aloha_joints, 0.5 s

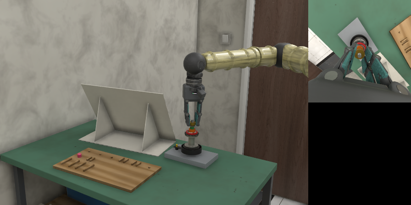R joints 136 93 42 127 -92 -89 120, 504 -492 168, 0 2 -100, 100 9 1, 25. Torso joints 694. Base. Camera 602 861 614, 4 -96 -27, -100 -4 0
[2.379, 1.619, 0.734, 2.214, -1.600, -1.553, 2.090, 0.22, 0.694, 0.000, 0.000, 0.000]

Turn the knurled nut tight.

[2.379, 1.625, 0.735, 2.216, -1.606, -1.544, 2.356, 0.17, 0.694, 0.000, 0.000, 0.000]
